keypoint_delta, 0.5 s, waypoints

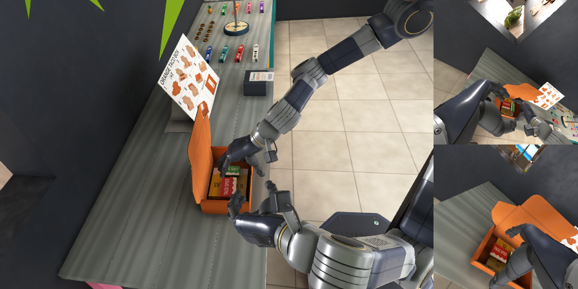R -9 690 563, 0 100 0, -99 0 14, 96, tips 15 -12 123, 24 106 124, 7 106 125, -10 40 66, -21 39 59. L 15 488 346, 7 29 95, 89 -44 7, 48, tips 14 -15 124, 24 -78 125, 6 -79 125, -10 -41 67, -21 -39 60. Base. Camera 874, -9 70 71, 99 12 0

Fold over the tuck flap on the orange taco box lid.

R500500500t500500500i500500500m500500500r500499500l500500500 L457577520429394505508454515t500499500i500500500m500501500r500500500l501500500 B500500500
